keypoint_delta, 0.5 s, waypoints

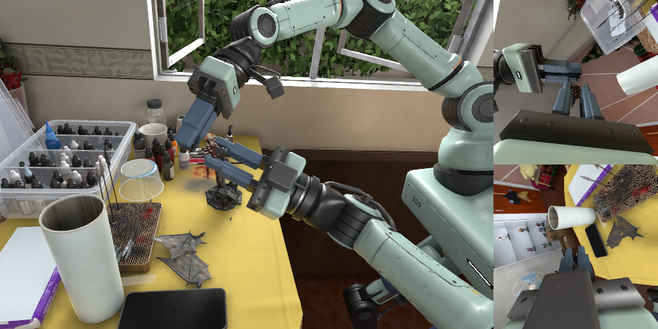R -78 220 425, -43 64 -63, 13 74 66, 12. L -29 227 397, -92 -31 25, -39 57 -72, 21. Camera 459, 3 52 85, 100 -7 0

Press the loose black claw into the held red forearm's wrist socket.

R502502501502503502499489488 L499499504506490511490512482
